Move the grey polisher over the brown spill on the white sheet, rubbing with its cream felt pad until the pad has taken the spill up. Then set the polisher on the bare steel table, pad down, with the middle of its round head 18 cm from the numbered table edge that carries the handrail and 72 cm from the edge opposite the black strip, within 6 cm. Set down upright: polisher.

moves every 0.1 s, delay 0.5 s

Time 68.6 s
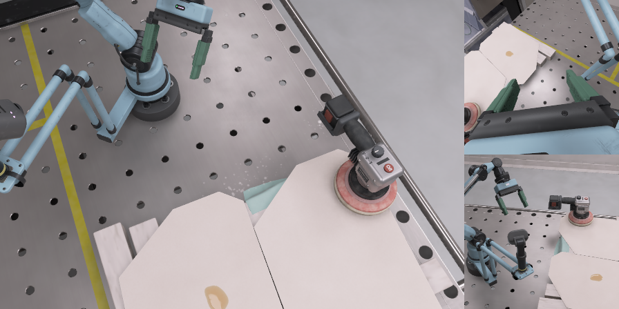C563 R469663384471569434407496537094

hold
R507501499501498500500
R517503497502495500500
R531506495503491499500
R543509493504487498500
R553511491505485497500
R556512490505484497500
R559512490504483496500
R560512490503482495500
R559513491503483495500
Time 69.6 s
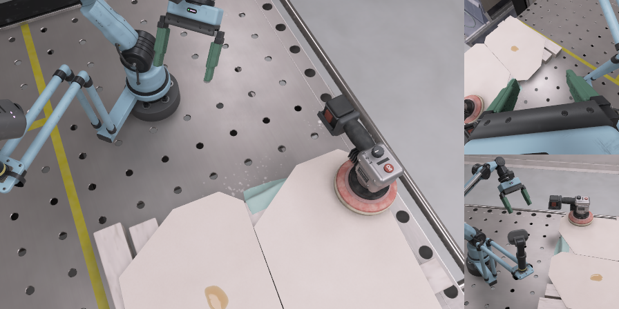C563 R481665382479572434403496526094

R559513491503484495500
R559514491502484494500
R558514491502485494500
R558515491501485494500
R557516491501486494500
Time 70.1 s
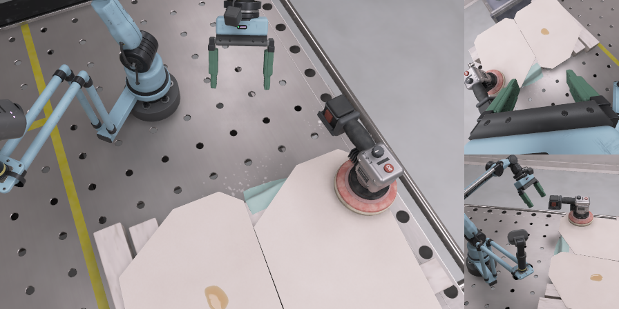C563 R510671377503577436400501497094

R557517492501487494500
R556518492501489495500
R554520492500490496500
R551522492500491496500
R543523493500493497500
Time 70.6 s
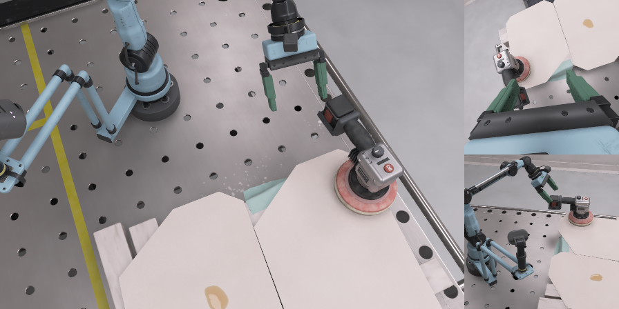C563 R536678373523578442404509474094

R532520495500496498500
R519514497
hold
hold
R500500500
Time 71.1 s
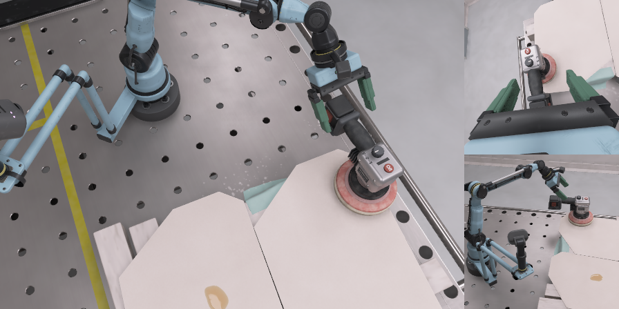C563 R564688370539576448411516458094

hold
R501502500500500500491
R503510500498500499500
R505521499497500498481
R508530499497500498500
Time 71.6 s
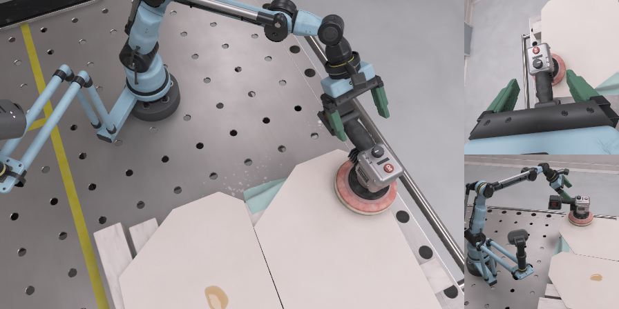C563 R570693369541576449412517456094

R508533499497500499474
R507530499
R505523499
R503513499
R501504500
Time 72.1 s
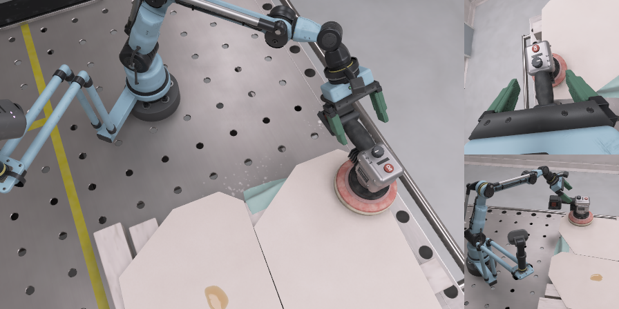C563 R572699368542573447412518455084

hold
R500499500500500500460
R500500500500500500460
R500500500500500500460
hold
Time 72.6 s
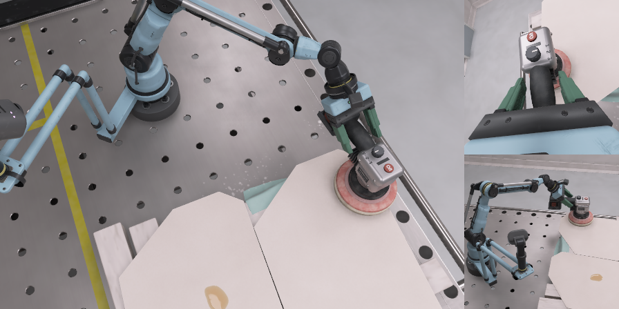C563 R575710368543572445412517455066

R500500500500500500460
R500500500500500500460
R500500500500500500490
R500500500500500500490
R500500500500500500490
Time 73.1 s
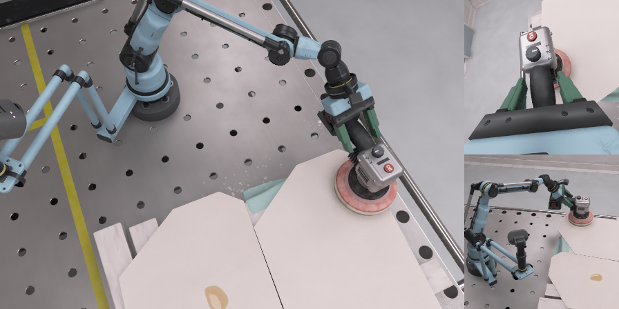C563 R575710368542572445412517455054

hold
hold
hold
hold
R499496499496501498500
